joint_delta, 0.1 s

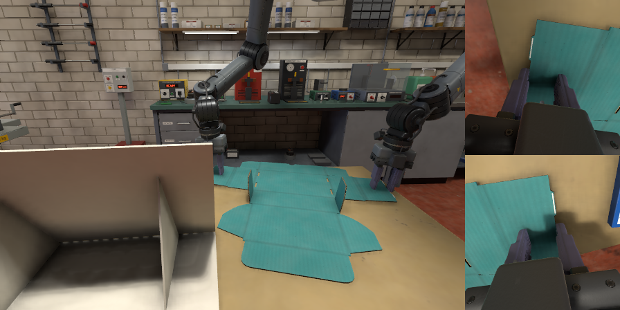R joints -24 10 18 88 -47 -61 20, 222 -355 21, -2 9 -100, 18 -98 -9, 36. L joints -28 29 -38 100 -10 -56 66, 126 160 19, 1 -8 -100, 19 -98 8, 36. Torso joints 730. Base. Camera 892 -4 364, -86 -36 -36, -39 92 -1

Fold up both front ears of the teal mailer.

R495476527536443471527499 L487502510539486483508499 B500500500
